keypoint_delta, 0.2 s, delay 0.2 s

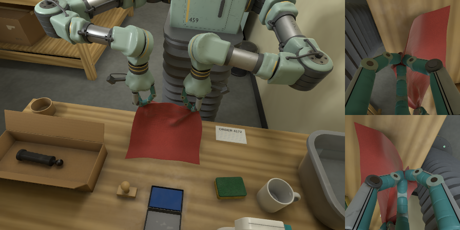R -81 525 508, 0 100 0, 34 0 94, 0, tips 0 -3 145, 8 8 146, -6 3 140. L 107 525 497, 0 100 0, 18 0 -98, 2, tips 0 7 146, 10 -5 145, -7 -6 146. Camera 676, 5 75 65, 100 -6 0

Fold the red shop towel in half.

R505405508491500471511500530t500527479i466477466m522488482 L506404508506501467494500533t500472479i467519470m533521467
